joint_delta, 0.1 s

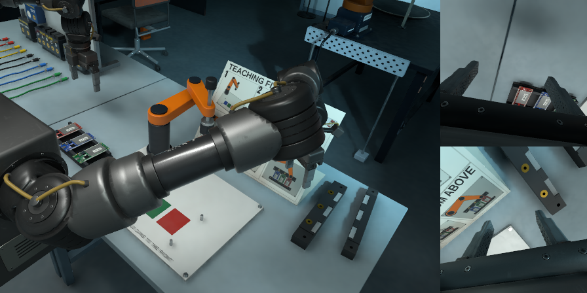R joints 123 39 -134 78 -70 22 -26, 609 -446 138, 12 -6 -99, -47 -88 0, 70. L joints 114 42 -111 98 -84 17 144, 533 341 122, 0 0 -100, 0 -100 0, 110. Torso joints 681. Base. Camera -106 -649 758, 66 42 -62, 60 -79 10

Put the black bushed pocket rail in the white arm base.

R433517521385526497250500 B500500500
